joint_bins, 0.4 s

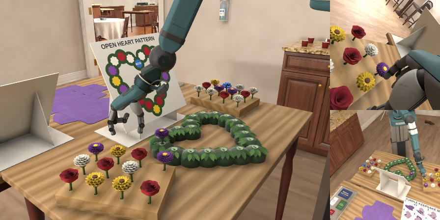R joints -11 83 72 -12 0, 680 137 136, -1 0 -100, 98 20 -1, 42, tips 15 7 124, 15 86 126, 6 44 74. Torso joints 966. Camera 490 875 506, 9 -92 -38, -100 -9 -1

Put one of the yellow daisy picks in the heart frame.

123 144 94 145 128 112 128 128 128 128 128 128 128 128 128 128
